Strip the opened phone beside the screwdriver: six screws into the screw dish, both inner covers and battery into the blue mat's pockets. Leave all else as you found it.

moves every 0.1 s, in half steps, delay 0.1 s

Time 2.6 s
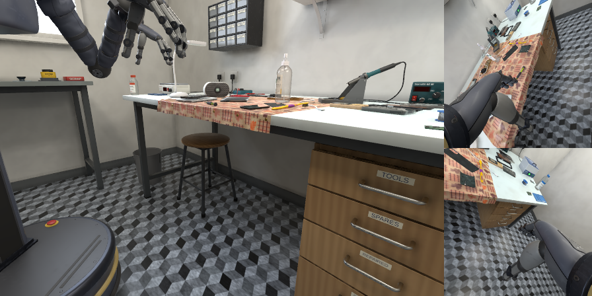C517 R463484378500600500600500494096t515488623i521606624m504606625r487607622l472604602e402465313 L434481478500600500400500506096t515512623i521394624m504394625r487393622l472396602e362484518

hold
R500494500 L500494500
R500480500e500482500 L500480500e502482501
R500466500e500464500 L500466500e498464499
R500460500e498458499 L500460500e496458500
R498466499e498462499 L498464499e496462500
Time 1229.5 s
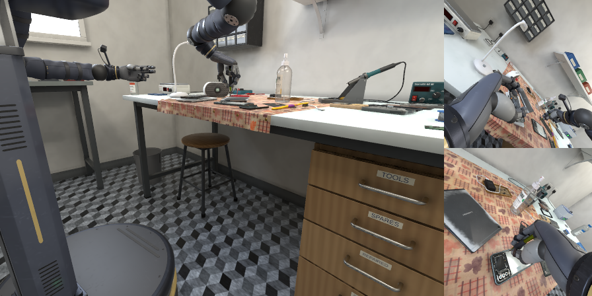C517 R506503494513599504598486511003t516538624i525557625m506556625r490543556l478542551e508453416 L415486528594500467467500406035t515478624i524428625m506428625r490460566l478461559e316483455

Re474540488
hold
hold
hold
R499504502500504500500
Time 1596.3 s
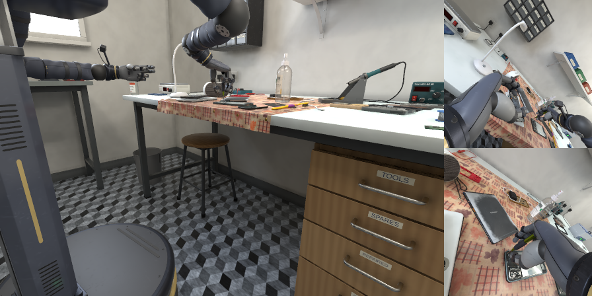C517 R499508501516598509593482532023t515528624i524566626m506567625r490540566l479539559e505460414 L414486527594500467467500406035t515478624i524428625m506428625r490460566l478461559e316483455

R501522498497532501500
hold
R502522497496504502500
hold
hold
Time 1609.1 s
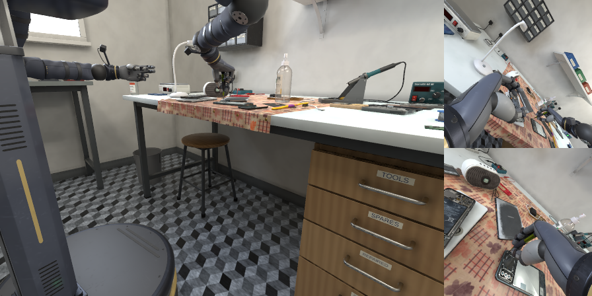C517 R500508500510598516559481579003t516538623i523558625m506554624r490543556l478542551e515454400 L414486527594500467467500406035t515478624i524428625m506428625r490460566l478461559e316483455

R502522497498458503500
R502522497497458501500e520470484
R502522497497456501500
R502522497496456502500
R502522497496458502500
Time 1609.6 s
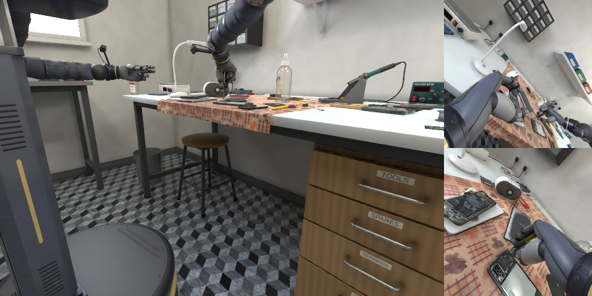C517 R500508500503598519522481596003t516538623i523558625m506554624r490543556l478541551e521446395 L414486527594500467467500406035t515478624i524428625m506428625r490460566l478461559e316483455

R502522497496458502500
R502522497496462502500
R502522497498472503500e508452529
R500522496498480503500e504456531
R498522496497482501500
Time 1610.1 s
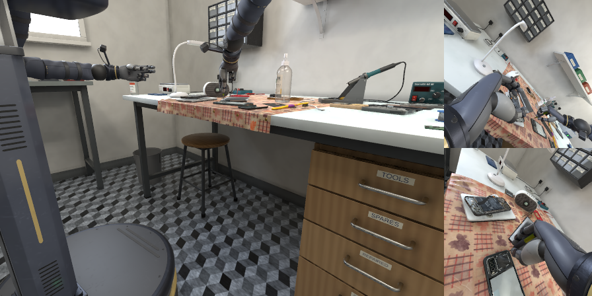C517 R500508500496598518488481597002t518538623i523558625m506553624r490543556l478541551e525432398 L414486527594500467467500406035t515478624i524428625m506428625r490460566l478461559e316483455

R498522496496482500500e496456543
R502522497496484500500e496470528
R502522497497484501500e496506509
R500522496497482501500e498534489
R500522496497482501500
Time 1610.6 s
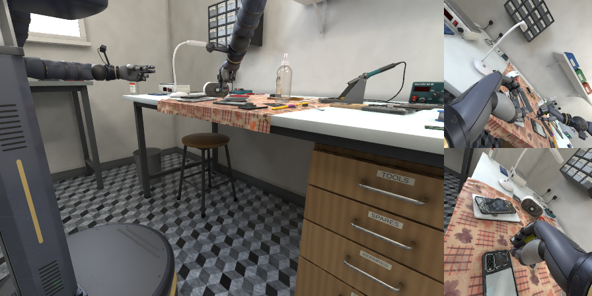C517 R501508500494598517473482594002t519538623i523558625m506552624r490543556l478541551e525422405 L414486528594500467467500406035t515478624i524428625m506428625r490460566l478461559e316483455

R499522497497482501500
R499522497497476501500
R500522496497468501500
R502522497497466501500
R501522498497466501500
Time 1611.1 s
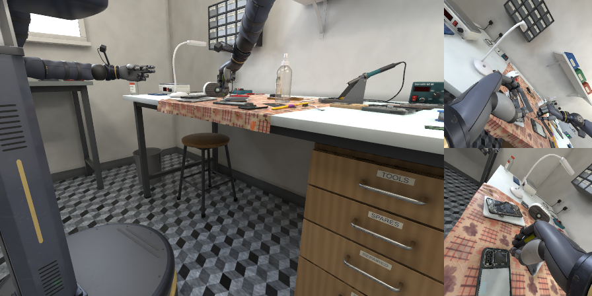C517 R501508500490598516453482587001t519538623i523559625m506551623r490543556l478541551e524434402 L414486527594500467467500406035t515478624i524428625m506428625r490460566l478461559e316483455

R499522497497470501500
R499522497497474501500
R499522497497478501500
R499522497497484501500
R498520496497490501500
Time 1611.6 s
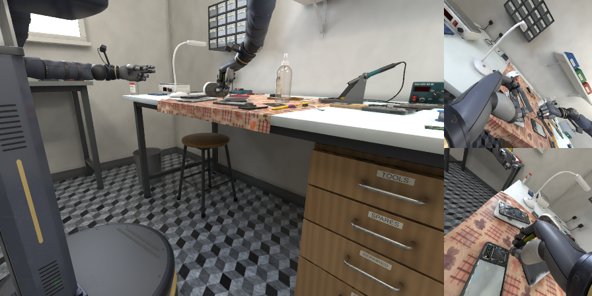C517 R501508501486598513433481572000t520539623i523559625m506549622r490543556l478541551e520439406 L414486527594500467467500406035t515478624i524428625m506428625r490460566l478461559e316483455

hold
hold
Rt497510496i499493498m500498499
Rt499503499i500498500m500499500
Rt500499500i500501500m500501500
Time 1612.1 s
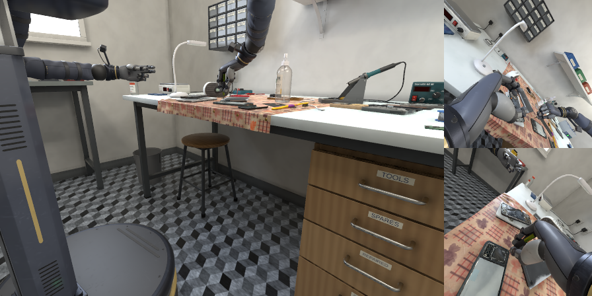C517 R501508501486598512430481569000t521539623i523559625m506549622r490543556l478541551e520439407 L414486527594500467467500406035t515478624i524428625m506428625r490460566l478461559e316483455

Rt500498500i500502500m500503500
R498522496t499497500i500503500m500504500
Rt499495500i500505500m500507501
Rt496492501i500506500m501515502r500499502l500499501
Rt496493501i500503500m501517503r500498506l501498505
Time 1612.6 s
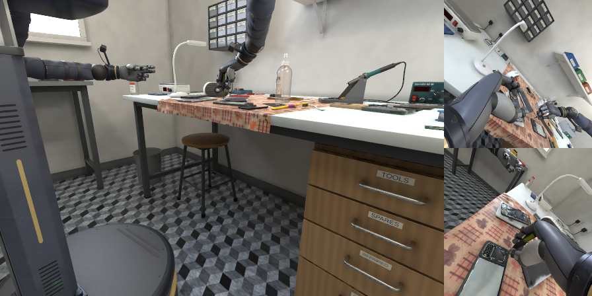C517 R501508501486598512430481569009t521535623i524564625m505554622r490543556l478541551e520439407 L414486527594500467467500406035t515478624i524428625m506428625r490460566l478461559e316483455

Rt496495501m501516502r500498504l501499504
Rm500504501r500498507l501499506
R499522497498504499500t498499500m500498500
R498522496497520498500r500499505l500499504
R496522495497536498500r500500502l500500502
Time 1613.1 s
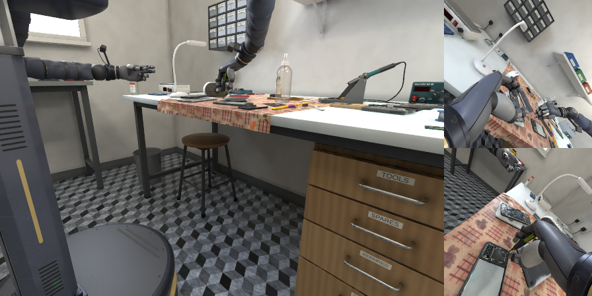C517 R501508501486598513433481571023t516528624i524566625m506567625r490540564l479539558e520439407 L414486527594500467467500406035t515478624i524428625m506428625r490460566l478461559e316483455

R497522493498542499500e516478475
R499522494497542501500
R498522496497544501500
R497524498497540501500
R497524498498528499500
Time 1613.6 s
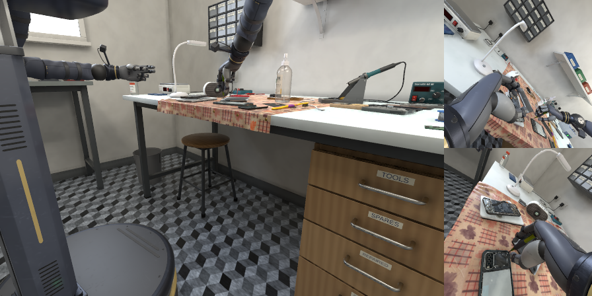C517 R500508501492598517466482592023t515528624i524566625m506566625r490540566l478539559e524430402 L414486527594500467467500406035t515478624i524428625m506428625r490460566l478461559e316483455

R499522494497516501500
R493524488495508504500e497482519
R490524489495508504500e503528488
R501522491496514500500e504556467
R509522494497516498500e502556468
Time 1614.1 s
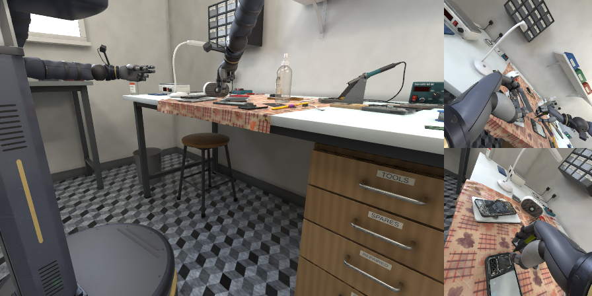C517 R499508500493598517479482596023t515528624i524566625m506566625r490540566l478539559e525420407 L414486528594500467467500406035t515478624i524428625m506428625r490460566l478461559e316483456

R507522497498514499500e498550473
R504522498498514499500e496546481
R502522497497514501500e495542482
R502522497497514501500e494540484
R503522495497514501500
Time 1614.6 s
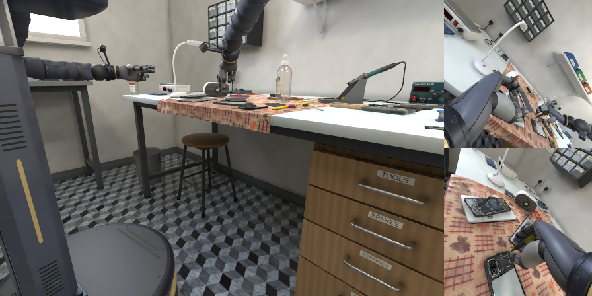C517 R499508501496598518492481598023t515528624i524566625m506566625r490540566l478539559e525431399 L414486527594500467467500406035t515478624i524428625m506428625r490460566l478461559e316483455

R503522495497514501500
R500522496497522501500
R498524496496548500500
R499524497496572500500e464584501
R499522497497582501500e458574521
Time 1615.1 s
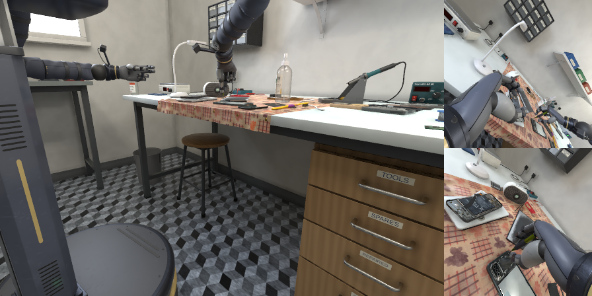C517 R499508500502598518521482596023t515528624i524566625m506566625r490540566l478539559e522442395 L414486527594500467467500406035t515478624i524428625m506428625r490460566l478461559e316483455

R500522500500584500500e454564542
R499522502498586499500e447558556
R497522501497586501500e440552568
R497522501497584501500e433542574
R499522502497578501500e433534571
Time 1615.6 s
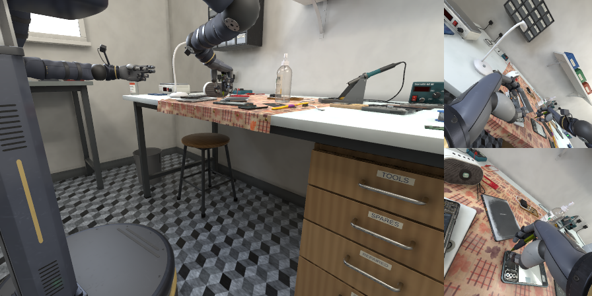C517 R499508501514598513583481553023t515528624i524566625m506566625r490540566l478539559e510457407 L414486527594500467467500406035t515478624i524428625m506428625r490460566l478461559e316483455

R500522500497564501500e440526559
R499522497496546502500e456516543
R499522497496524502500
R502522497497508501500
hold
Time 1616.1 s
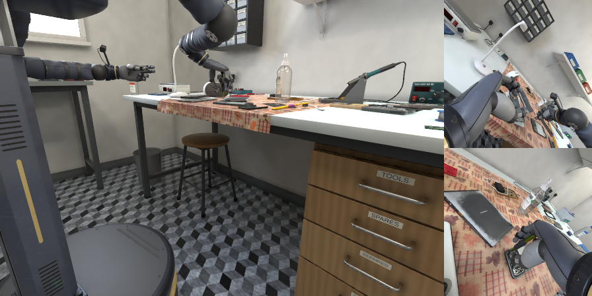C517 R499508501517598506597482513023t515528624i524566625m506566625r490540566l478539559e498462421 L414486527594500467467500406035t515478624i524428625m506428625r490460566l478461559e316483455

hold
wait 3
Rt500503501i500495500m500496501
hold
Rt500504500i500494500m500495500
Rt500506500i500494500m500494500
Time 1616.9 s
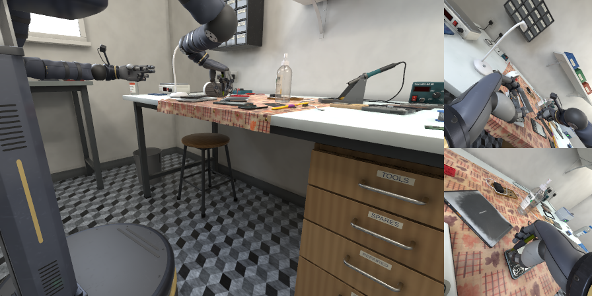C517 R499508501518598506597481513018t515530625i524562626m506563626r490540566l478539559e498462421 L414486527594500467467500406035t515478624i524428625m506428625r490460566l478461559e316483455

Rt500506500i500495500m500494500
Rm500495500
Rt500503499i500497499m500499499
Rt501510496i499494498m500496497r500500498l501500498
R502522497496498502500t501515494i498492497m499494496r500500497
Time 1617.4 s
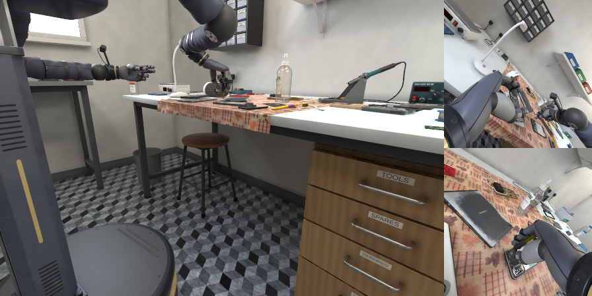C517 R499508501518598506597481513007t515535625i524557626m506557626r490540566l478539559e498462421 L414486527594500467467500406035t515478624i524428625m506428625r490460566l478461559e316483455

R502522497496492502500t501516494i498492497l501500497
R503520495497486501500t502517493i498491496m499494497r500500497
R503520495497482501500m500494497r500500497l501500498
R503522495497478501500t502518493i498490496m500493497l500500498
R503520495499474502500r500500497l500500498
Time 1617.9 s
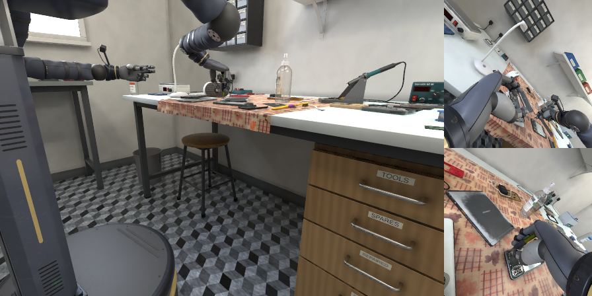C517 R499508501518598507596481522003t516537624i524556625m506555624r490540562l479539556e500462418 L414486527594500467467500406035t515478624i524428625m506428625r490460566l478461559e316483455

R503520495498470503500
R503522495496464502500r500501497l500501498
R503522495497460501500
R503520495497460501500e532484461
R503520495497458501500r500501499l500501498e531480463
